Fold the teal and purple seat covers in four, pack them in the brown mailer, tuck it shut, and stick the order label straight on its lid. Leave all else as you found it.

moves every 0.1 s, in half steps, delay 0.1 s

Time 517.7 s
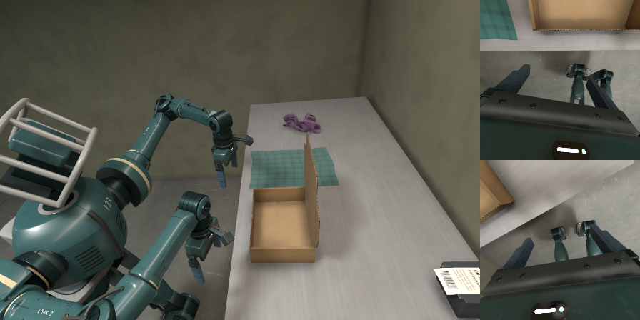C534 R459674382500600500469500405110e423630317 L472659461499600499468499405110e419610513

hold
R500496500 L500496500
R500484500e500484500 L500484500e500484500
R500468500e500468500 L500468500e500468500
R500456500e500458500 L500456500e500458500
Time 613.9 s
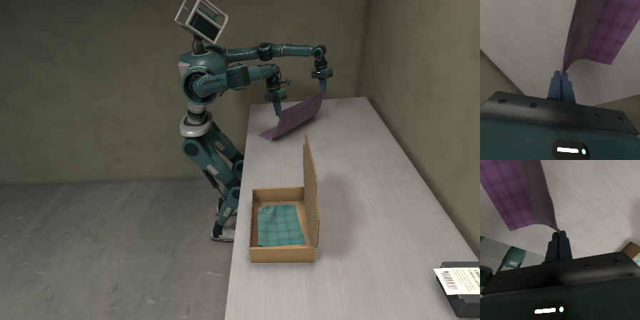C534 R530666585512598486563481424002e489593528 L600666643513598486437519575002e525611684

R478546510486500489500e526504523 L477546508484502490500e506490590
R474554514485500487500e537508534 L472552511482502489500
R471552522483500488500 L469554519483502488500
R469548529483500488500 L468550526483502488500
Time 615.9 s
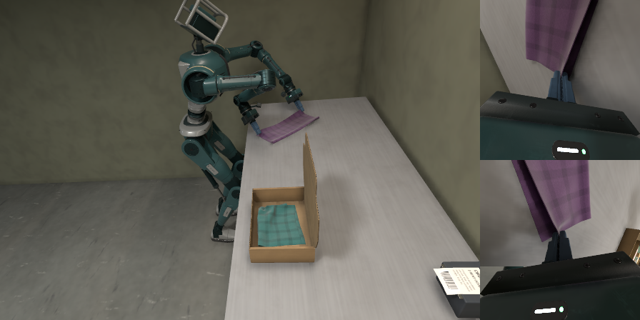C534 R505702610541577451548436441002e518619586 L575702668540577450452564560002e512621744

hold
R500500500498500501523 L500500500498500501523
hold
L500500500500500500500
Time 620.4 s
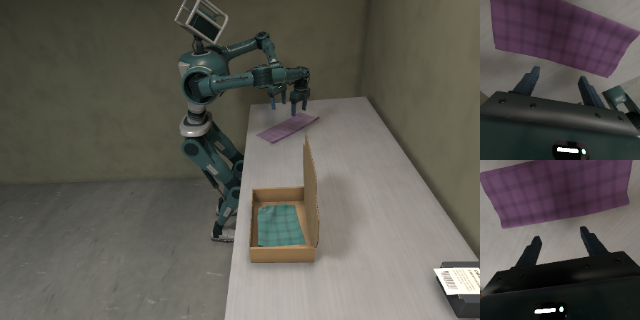C534 R559681615493599508575500566075e513607558 L537681641507600493425500434075e524605716

R484580514510498507500e506552504 L510580478490498492500
R493568508e504538509 L505566491
R499552503 L501552497
R500540500 L500542500
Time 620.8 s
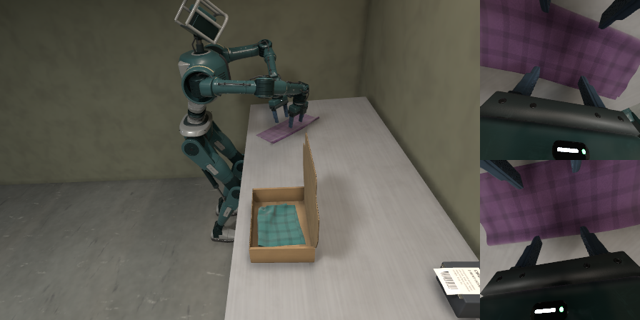C534 R556700618487598514574500567075e514619560 L539700636513598486427500432075e526617711

R500522500 L500522500
hold
L500500500
hold
hold
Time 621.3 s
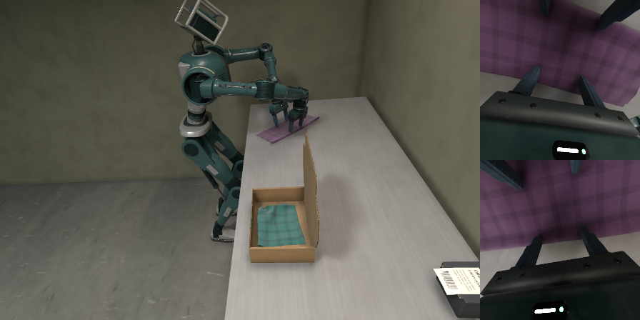C534 R556704618488598514574500567075e514621560 L539704636513598486427500432075e526619711

R500506500 L502504499
R500510500 L502510499
R498512501 L501512497
R498512501 L501510497
R496514502 L502510499
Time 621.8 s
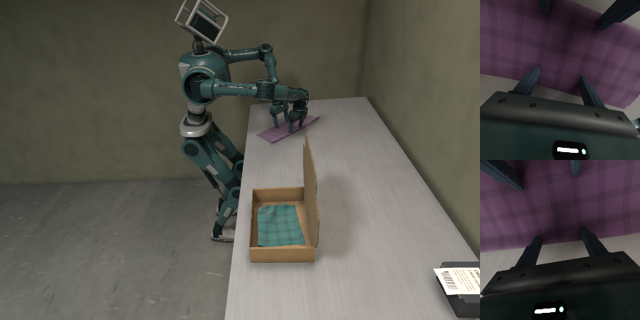C534 R556705618488598514574500567075e514622560 L540705635513598486427500432075e526620710

R499514503 L502512499
R499516503
L500512500
hold
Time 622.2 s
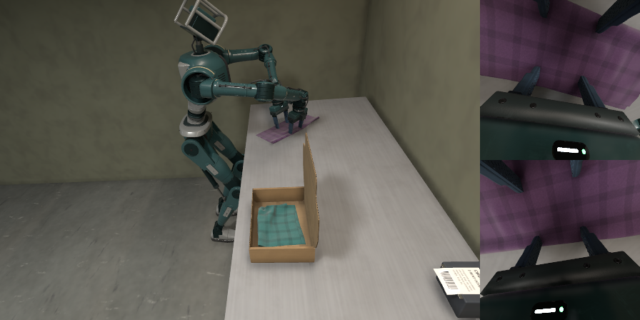C534 R555706619488598513574500567075e515623561 L540706635513598486427500432075e526621710

R498514501
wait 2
R498514501503500501490 L500512500502500499490
R498514501503500501490 L501512502502500499490
R498514501503500501490 L501512502502500499490
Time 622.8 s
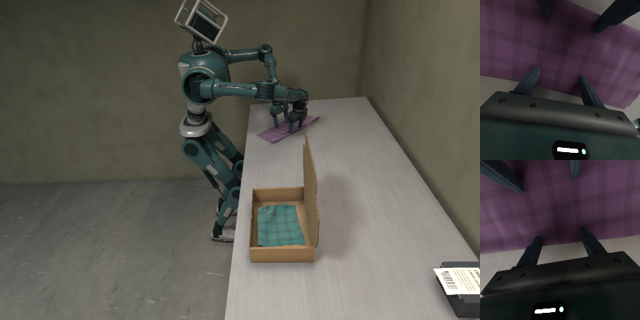C534 R555706619488598514574500567068e515623561 L540706635513598485426499432069e526621710

R498514501500500500490 L502512504502500499490
R500514500500500500490 L502512504502500499490
R500514500502500499490 L502512504502500499490
R500514500503500501490 L502512504502498499490
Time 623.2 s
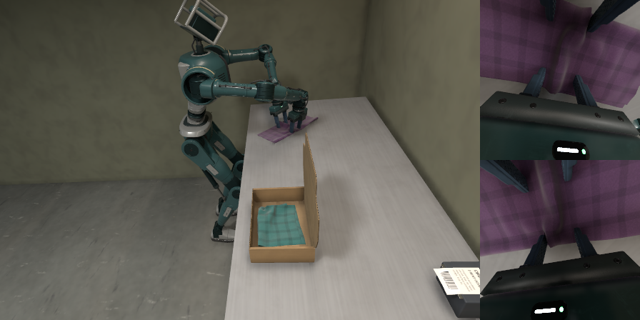C534 R555706619488598514574500567049e515623561 L540706635513598485426499432050e526621710

R500514500501498502490 L502512504502498499490
R500514500500498500490 L502512504502500499490
R500514500500500500490 L502512504503500501490
R498514501500500500490 L502512504503500501490
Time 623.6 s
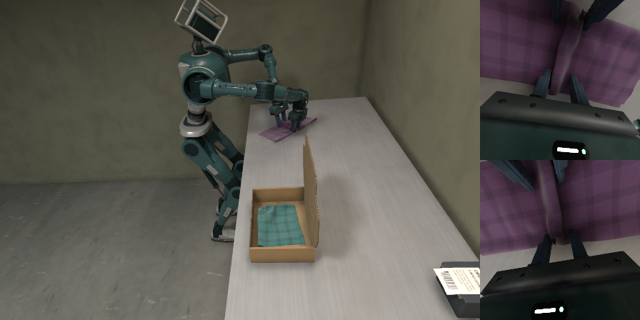C534 R555706619488598514574500568030e515623561 L540706635514598485427500432031e526621710

R500514500500500500490 L502512504502500499490
R499514498501500502490 L502512504502500499490
R499514498501500502491 L502512504503500501491
R499514498500500500492 L502512504503500501492
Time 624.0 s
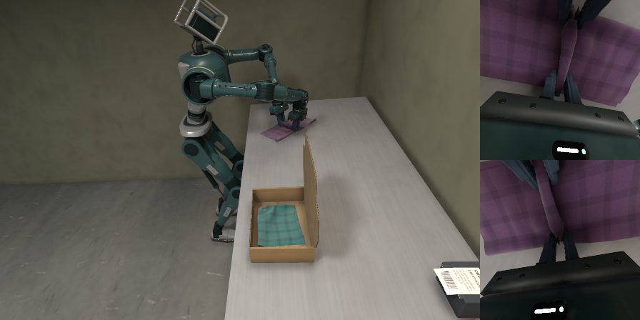C534 R555706619488598514574500567011e515623561 L540706635514598485427500432013e526621710

R499514498500500500495 L502512504500500500494
L502512504500500500494
L502512504503500501495
L502512504503500501495
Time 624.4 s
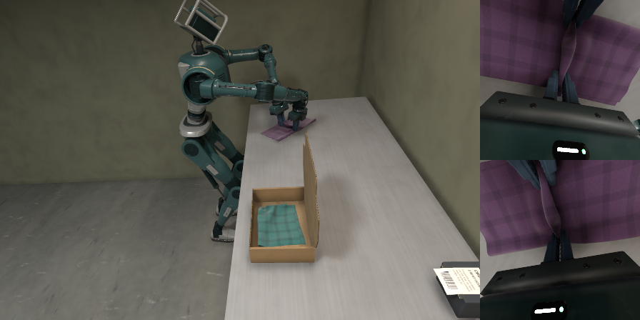C534 R555706619488598514574499567004e514623561 L540706635513598485426500432010e526621710

L502512504500500500495
R499514498501500502490
hold
L502512504503500501500
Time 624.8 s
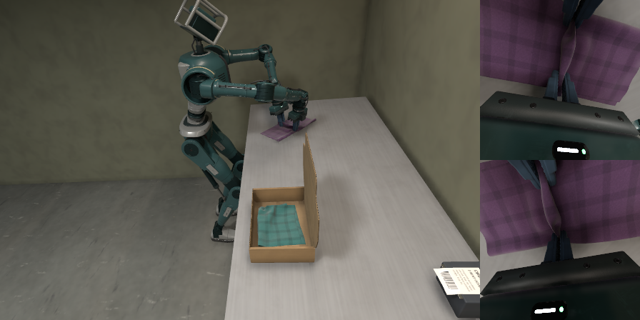C534 R555706619488598515574499567004e514623560 L540706635514598485426500432009e526621711

R499514498498500501500
hold
hold
R499488498 L502488504
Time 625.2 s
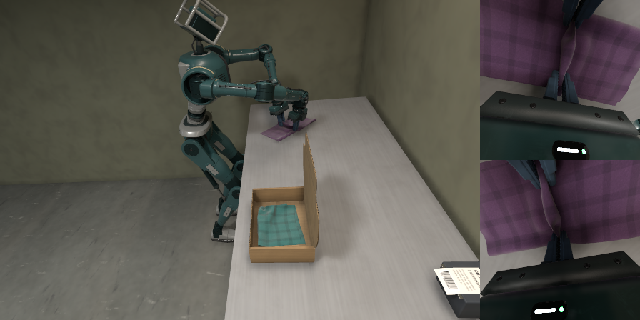C534 R555706619488598514574499567004e514623561 L540706635513598485426500432009e526621710

R500462500 L502460504503498501500
R501428502500498500500e500456489 L502430499500496500500e498454510
R498410501e498446490 L499412498e496446511
R498404501501498502500e496446491 L501406497500498500500e494446511
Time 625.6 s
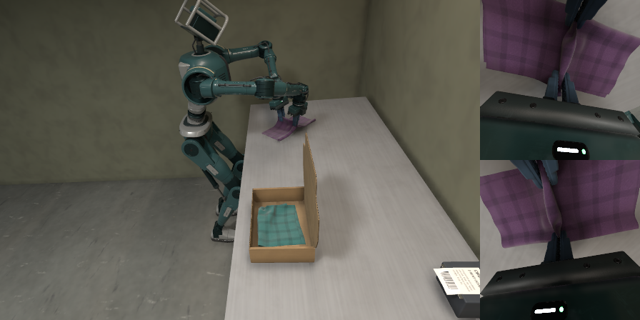C534 R555695619488598514573500568004e514618559 L540695635514598486427500431009e526616712

R501406502501498502500e494452492 L502406499501498502500e493448508
R501404502501498502500e493454494 L502406499
R495406502e491454495 L500408500
R488404503500506500500e487450491 L495406502502506499500
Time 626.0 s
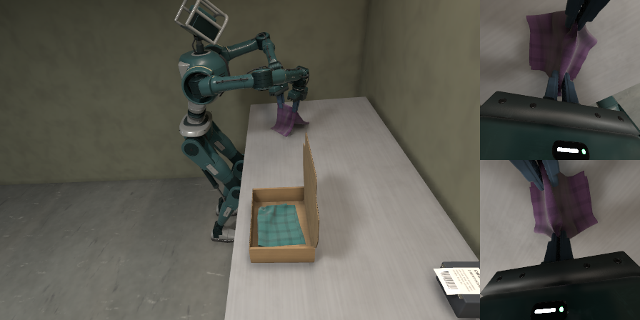C534 R555674619487598514572500569004e513607557 L540674635513598486428500431009e524604714

R479410503498514501500e483452486 L490412507502514499500
R469418503501522502500e480454480 L484420509501522502500
R460428505501528502500e476456476 L480430514501528502500
R458440504501532502500e474460477 L478442514500532500500
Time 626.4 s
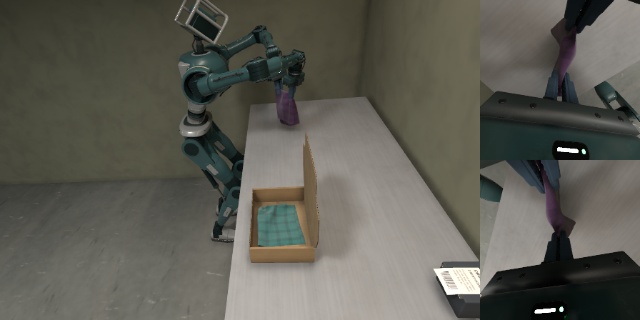C534 R549655620488598516581500559004e509596554 L537655637511598485419500441009e521595718

R458450504501532502500 L479450516500532500500
R458460504500532500500 L480460514501532502500
R459470506500532500500 L479470512501532502500
R457482506501532502500 L480482514501532502500
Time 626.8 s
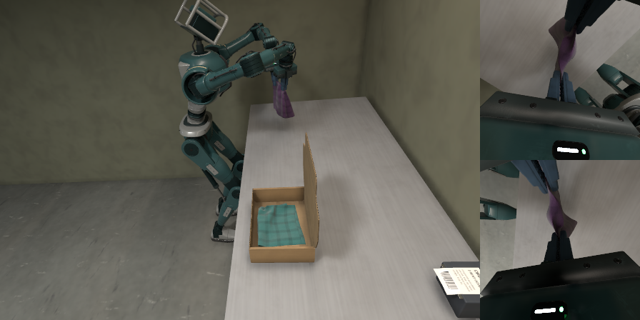C534 R540645621493598518592500538004e503588548 L532645640507598483407500462004e518592723

R457490506501532502500 L480492514500532500500
R458500508500532500500e480476489 L479502512500532500500
R456506509500534500500 L479508512500532500490
R458510508501532502500 L478510510501530502500
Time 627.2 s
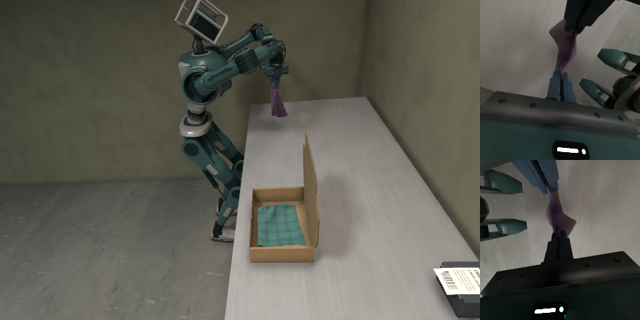C534 R529644622498598519599500511004e497582544 L527644643502598481401500489004e517594727

R461510507501528502500 L480510509501528502500
R468508506500524500500 L485508507500524500500
R476506504500518500500 L490506507500518500500
L495504504
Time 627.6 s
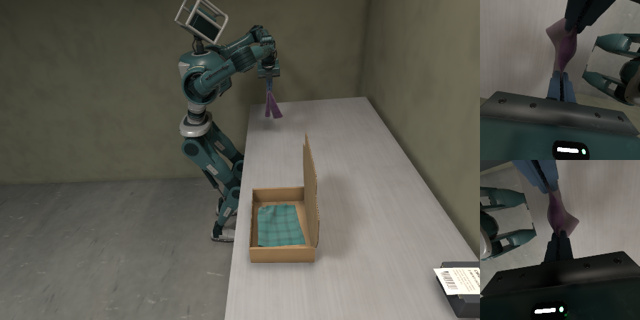C534 R522645624501598519600500494004e495580543 L524645644499598481400500506004e517596729

R497502499 L498502501
hold
hold
hold
